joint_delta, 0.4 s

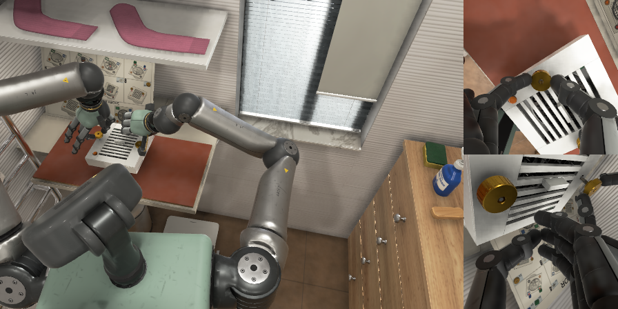R joints 87 19 -62 106 -70 -22 69, 573 134 145, 47 64 -61, -31 77 56, 0, tips 0 -8 144, 23 2 146, 0 6 147, -23 2 146. L joints 146 24 -133 103 -74 32 -74, 546 233 139, 16 19 -97, 68 -73 -3, 20, tips 0 20 145, 23 -87 140, 0 -18 147, -23 -88 140. Torso joints 565. Base. Camera -184 -181 944, 63 -1 -77, 2 -100 2

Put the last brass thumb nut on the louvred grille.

Rt500502499i500500500m500497498r500500500 L496502501509503489509485t500495499i500501501m500507498r500500500 B500500500
